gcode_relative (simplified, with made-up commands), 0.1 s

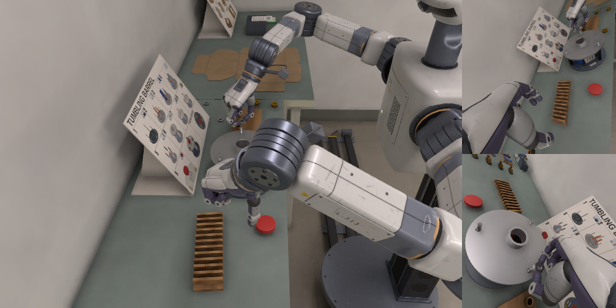R 544 -51 142, 2 1 -100, 70 71 2, 8, tips 18 30 106, 18 62 108, 6 44 64, -10 42 57, -22 41 52. L 511 419 284, -1 0 -100, -71 70 1, 63, tips 15 -8 124, 23 -86 126, 6 -85 126, -10 -41 66, -22 -39 59. Base. Camera 455 856 771, 11 -77 -63, -99 -10 -5

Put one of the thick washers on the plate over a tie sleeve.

T1 G91 G1 X-0.3 Y0.2 Z-2.4 A0.0 B0.0 C0.0 S4.0
T2 G91 G1 X0.0 Y0.0 Z0.0 A0.0 B0.0 C0.0 S63.2
